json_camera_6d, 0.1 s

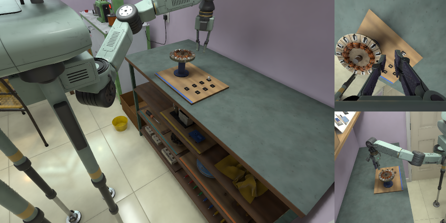R 178 -332 932, 0 75 66, 96 20 -22, 22. Base. Camera 545, 0 -75 -67
{"arm": {"position": [0.178, -0.332, 0.932], "rotation": [0.294, -0.634, 0.715, 0.956, 0.197, -0.218], "gripper": 0.022}, "base": [0.000, 0.000, 0.000]}

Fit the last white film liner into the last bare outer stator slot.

{"arm": {"position": [0.198, -0.307, 0.925], "rotation": [0.062, -0.663, 0.746, 0.998, 0.043, -0.045], "gripper": 0.022}, "base": [0.000, 0.000, 0.000]}
